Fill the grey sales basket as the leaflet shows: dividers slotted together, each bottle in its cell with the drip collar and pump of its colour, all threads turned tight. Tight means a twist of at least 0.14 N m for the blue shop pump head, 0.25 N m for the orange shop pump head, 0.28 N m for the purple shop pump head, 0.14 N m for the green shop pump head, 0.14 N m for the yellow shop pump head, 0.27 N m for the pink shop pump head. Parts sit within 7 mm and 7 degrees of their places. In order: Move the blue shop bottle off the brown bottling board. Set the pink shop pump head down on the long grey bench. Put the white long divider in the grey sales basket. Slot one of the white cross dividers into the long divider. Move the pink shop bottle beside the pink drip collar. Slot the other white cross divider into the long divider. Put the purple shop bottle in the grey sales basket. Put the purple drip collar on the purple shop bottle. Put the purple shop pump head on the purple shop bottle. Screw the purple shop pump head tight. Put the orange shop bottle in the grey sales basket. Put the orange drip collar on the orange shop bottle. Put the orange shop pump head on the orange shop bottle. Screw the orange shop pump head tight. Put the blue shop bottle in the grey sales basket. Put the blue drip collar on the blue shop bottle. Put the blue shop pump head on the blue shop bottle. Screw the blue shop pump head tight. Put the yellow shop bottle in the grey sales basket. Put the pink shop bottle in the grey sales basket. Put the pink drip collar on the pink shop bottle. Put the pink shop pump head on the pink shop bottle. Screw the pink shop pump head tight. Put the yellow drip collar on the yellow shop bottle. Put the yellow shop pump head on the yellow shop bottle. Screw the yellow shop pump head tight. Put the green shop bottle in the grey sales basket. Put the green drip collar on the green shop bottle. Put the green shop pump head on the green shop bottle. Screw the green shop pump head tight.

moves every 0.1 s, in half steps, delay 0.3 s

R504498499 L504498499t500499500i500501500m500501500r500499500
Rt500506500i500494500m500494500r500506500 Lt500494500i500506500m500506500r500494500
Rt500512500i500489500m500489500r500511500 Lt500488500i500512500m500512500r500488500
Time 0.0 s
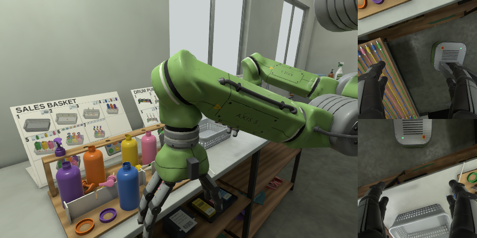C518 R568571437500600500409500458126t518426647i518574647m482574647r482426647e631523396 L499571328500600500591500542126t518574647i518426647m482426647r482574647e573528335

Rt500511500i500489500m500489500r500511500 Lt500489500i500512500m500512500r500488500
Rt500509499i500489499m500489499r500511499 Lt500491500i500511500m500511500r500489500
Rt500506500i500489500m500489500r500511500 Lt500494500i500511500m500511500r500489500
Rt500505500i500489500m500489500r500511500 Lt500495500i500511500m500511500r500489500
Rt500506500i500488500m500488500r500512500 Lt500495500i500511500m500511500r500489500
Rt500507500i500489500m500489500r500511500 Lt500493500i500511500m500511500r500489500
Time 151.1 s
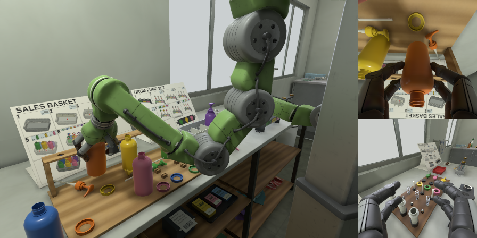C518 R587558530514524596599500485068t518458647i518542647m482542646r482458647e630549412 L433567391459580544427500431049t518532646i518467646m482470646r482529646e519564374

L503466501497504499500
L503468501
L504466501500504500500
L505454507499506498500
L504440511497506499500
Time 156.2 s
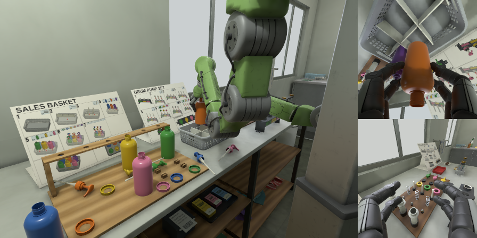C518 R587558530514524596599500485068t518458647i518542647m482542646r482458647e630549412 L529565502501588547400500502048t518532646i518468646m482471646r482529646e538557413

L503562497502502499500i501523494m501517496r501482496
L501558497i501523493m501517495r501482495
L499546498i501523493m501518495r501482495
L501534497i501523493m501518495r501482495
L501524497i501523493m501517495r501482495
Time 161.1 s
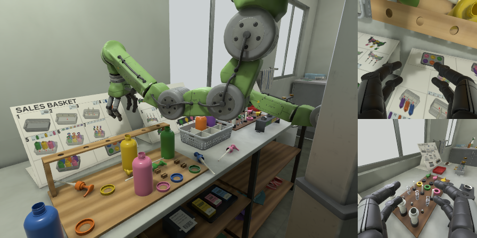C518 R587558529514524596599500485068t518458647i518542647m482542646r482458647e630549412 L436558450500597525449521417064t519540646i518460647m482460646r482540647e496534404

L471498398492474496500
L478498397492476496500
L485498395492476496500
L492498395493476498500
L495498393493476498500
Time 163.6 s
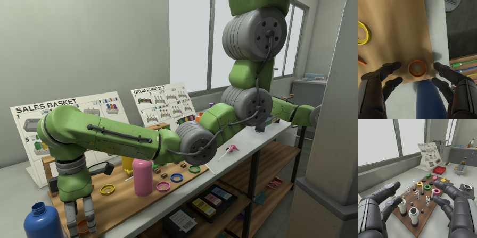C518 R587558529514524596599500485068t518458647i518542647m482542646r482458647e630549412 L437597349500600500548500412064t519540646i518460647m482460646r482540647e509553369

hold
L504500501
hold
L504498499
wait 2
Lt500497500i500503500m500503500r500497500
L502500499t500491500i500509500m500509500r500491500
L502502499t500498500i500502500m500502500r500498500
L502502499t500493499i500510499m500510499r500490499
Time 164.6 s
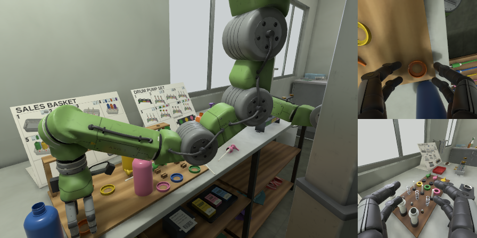C518 R587558529514524596599500485068t518458647i518542647m482542646r482458647e630549412 L437597349500600500547500412064t519540646i518460647m482460646r482540647e509553369

L501504497t500497500i500503500m500503500r500497500
L501508497t500495500i500505500m500505500r500495500
L502514499t500499500i500501500m500500501r500499500
L502518499t500494499i500510498m500510498r500490498
L502512499t500498500i500502500m500502500r500498500
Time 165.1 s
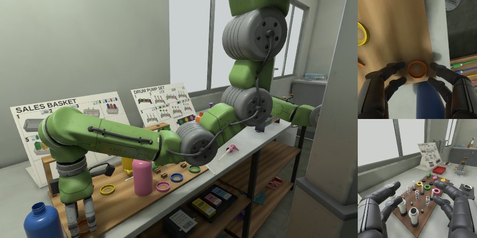C518 R587558529514524596599500485068t518458647i518542647m482542646r482458647e630549412 L437599349500600500547500412047t519531646i518469646m482469646r482531647e509554369

Lt500496500i500506499m500507499r500494499
Lt500501501i500497501m500497501r500503501
Lm500497501
L503502501500500500500r500504502
Lt500498501i500502501m500501501r500499501
Lt500492500i500508500m500508500r500493500
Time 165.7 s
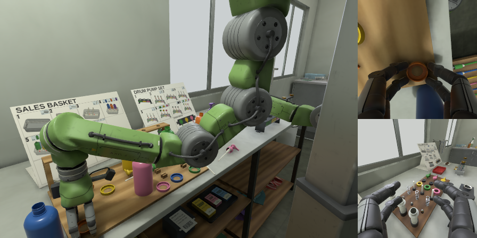C518 R587558529514524596599500485068t518458647i518542647m482542646r482458647e630549412 L437601349500600500547500412038t519527646i518474646m482474646r482526646e510555369

Lt500488500i500511500m500512500r500488500
L504504499t500487500i500512500m500512500r500488500
Lt500498499i500502499m500502499r500498499
Lt500495497i500508497m500508497r500494497
L503502501t500493495i500512494m500513494r500490495
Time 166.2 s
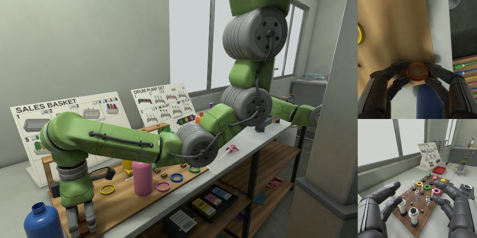C518 R587558529514524596599500485068t518458647i518542647m482542646r482458647e630549412 L437601349500600500547500412029t519522647i518477647m482478647r482522647e510555369

L504480499t500492497i500512496m500512496
L504456499i500511497
L502438499i500510497m500510497
L500428500500504500500
L489416504500520500500
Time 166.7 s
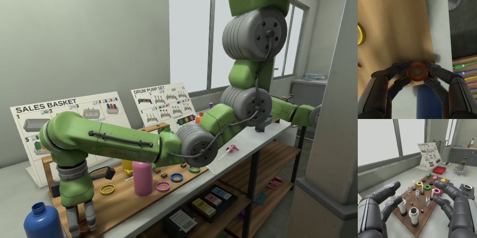C518 R587558529514524596599500485068t518458647i518542647m482542646r482458647e630549412 L437598349500600500547500412027t519522646i518478646m482479646r482522646e510553369

L476408511499538498500
L468404516499550498500
L466406525502556499500
L473422544502560499500
L482444562500560500500
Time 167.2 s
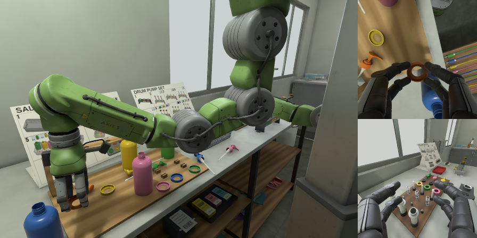C518 R587558529514524596599500485068t518458647i518542647m482542646r482458647e630549412 L434576351500600499529500404027t519522646i518478646m482479646r482522646e503538369

L487466581500560500500
L492484594500562500500
L494494600501560502500
L495498604503558501500
L498498605502556499500
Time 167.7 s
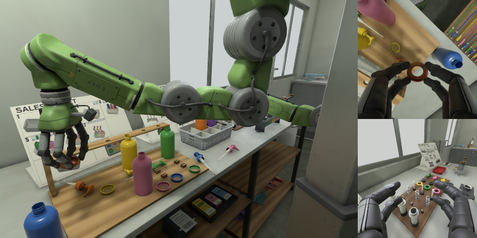C518 R587558529514524596599500485068t518458647i518542647m482542646r482458647e630549412 L427561365500600500478500402027t519522646i518478646m482479646r482522646e499525374

L497498603500556500500
L501498604501558502500
L506498604503560501500
L512498604502560499500
L519498604503560501500
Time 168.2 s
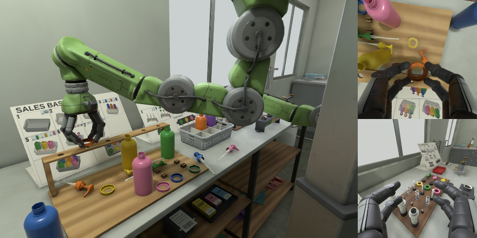C518 R587558529514524596599500485068t518458647i518542647m482542646r482458647e630549412 L425561397500600499425500433027t519522646i518478646m482479646r482522646e498522387

L526498601503558501500
L532498601502558499500
L538496599500558500500
L544496597503556501500
L551498592503556501500
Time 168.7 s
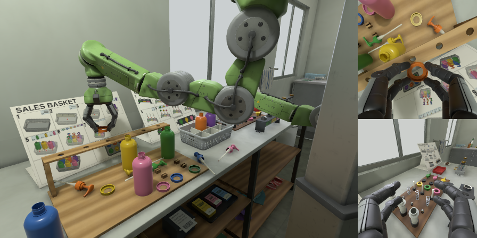C518 R587558530514524596599500485068t518458647i518542647m482542646r482458647e630549412 L430561426500600500401500484027t519521646i518478646m482479646r482522646e498520399

L554498591502556499500
L558496590502558499500
L561498586503558501500
Re498502501 L566498582503558501500e529480532
L571498578500560500500e527484533
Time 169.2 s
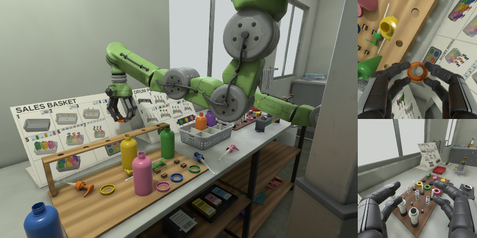C518 R587558530514524596599500485068t518458647i518542647m482542646r482458647e630549412 L443561453500600500408501539027t519521646i518478646m482479646r482522646e503518410

L578496574500560500500e529494532
Re499502503 L582498568502558499500e532496529
L585496563502558499500e532502524
L589498559502558499500e535508526
Re499492503 L592498554502556499500e518506515
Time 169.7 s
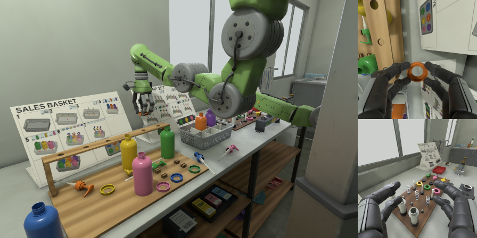C518 R587558530514524596599500485068t518458647i518542647m482542646r482458647e630550412 L462561475500600499444500583027t519521646i518478646m482479646r482522646e511515419

L595498551502556499500
L596498548500556500500
L595498546500558500500
L592498543502560499500
L590500537502560499500e532504518
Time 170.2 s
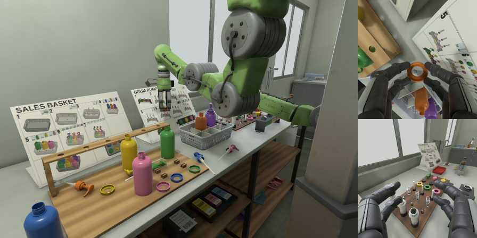C518 R587558530514524596599500485068t518458647i518542647m482542646r482458647e630549412 L486561491500600500495500600027t519521646i518478646m482479646r482522646e522515425

L595504527500554500500e535510513
L602510516499550498500e538510505
L601512508501550497500e540508498
L592514503502546499500e537510495
L563518498500532500500
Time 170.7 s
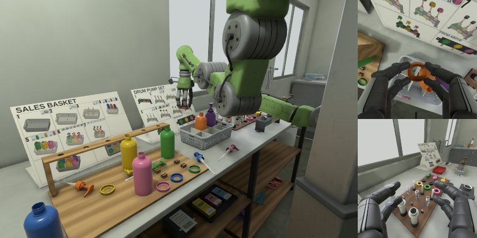C518 R587558530514524596599500485068t518458647i518542647m482542646r482458647e630550412 L512562501499600500548501588027t519521646i518478646m482479646r482522646e532516428

L531518497499516498500
L510512498501506497500
hold
hold
hold
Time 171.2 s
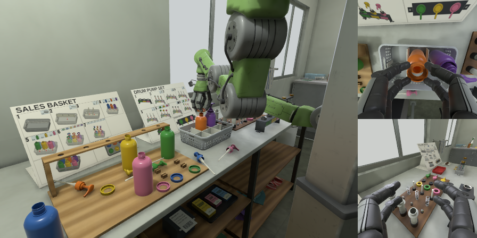C518 R587558530514524596599500485068t518458647i518542647m482542646r482458647e630550412 L530566502500600500572500569027t519521646i518478646m482479646r482522646e538519427

hold
hold
L499498498
Lt499493498i501510497m501510497r501490497
Li501510497m501510497r501490497
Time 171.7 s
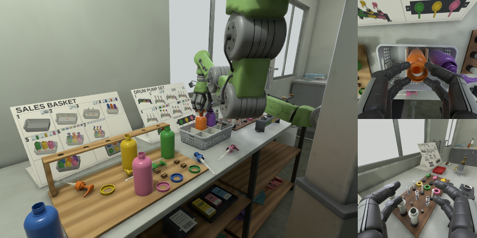C518 R587558530514524596599500485068t518458647i518542647m482542646r482458647e630550412 L530567502500600500572500569027t519521646i518478646m482479646r482522646e538519427

Li501510497m501510497r501490497
Li501510497m501510497r501490497
Li501510497m501510497r501490497
L501502496i501510497m501510497r501490497
L500508494i501510497m501510497r501490497
L500512494i501510497m501510497r501490497
L499512496i501510497m501510497r501490497
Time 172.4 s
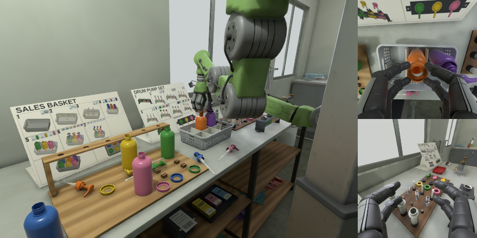C518 R587558530514524596599500485068t518458647i518542647m482542646r482458647e630550412 L529567502500600500572500569028t518522646i518478646m482479646r482522646e538519427

L499514496i501510497m501510497r501490497
L501514497i501510497m501510497r501490497
L501514497i501510497m501510497r501490497
L501514497501502502500i501510497m501510497r501490497
L501510497i501510497m501510497r501490497
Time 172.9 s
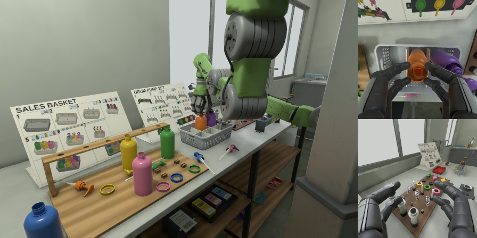C518 R587558530514524596599500485068t518458647i518542647m482542646r482458647e630550412 L529571502500600500572500569028t518522646i518478646m482479646r482522646e538521426

L501504497500500500500i501510497m501510497r501490497
Li501510497m501510497r501491497
Li501510497m501510497r501491497
Li501510497m501510497r501490497
Lt500496499i501505499m501505499r501495499
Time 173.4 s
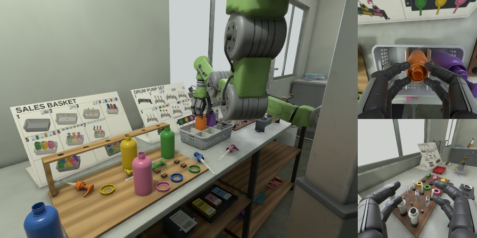C518 R587558530514524596599500485068t518458647i518542647m482542646r482458647e630550412 L529573501500600500573500569028t518522646i518478646m482478646r482522646e538523426

Lt500501500i500501500m500501500r500500501
Li500499500m500499500r500501500
Lt500502500i500498500m500499500r500501500
Lt500502500i500498500m500498500r500502500
Lt500503500i500497500m500497500r500503500
Lt500504500i500495500m500495500r500505500
Li500496500r500504500
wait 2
L499484498
